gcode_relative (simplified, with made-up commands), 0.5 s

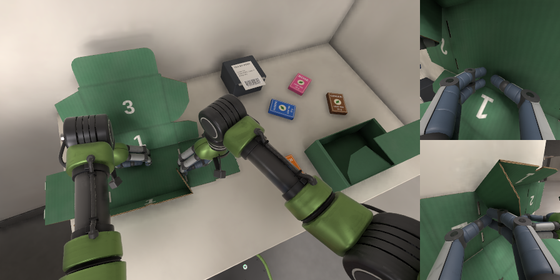R 468 50 44, -3 62 -78, -4 78 62, 0, tips 0 -5 143, 12 3 146, -12 3 146. L 532 167 20, 10 -52 -85, 7 85 -51, 8, tips 0 10 142, 12 -15 147, -12 -15 147. Base. Camera 245 84 636, 44 -19 -88, -28 -96 6

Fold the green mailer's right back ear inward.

T1 G91 G1 X-14.0 Y-41.7 Z-0.8 A0.1 B0.1 C-1.5 S0.0
T2 G91 G1 X0.0 Y-0.4 Z0.1 A0.0 B0.0 C0.0 S46.2
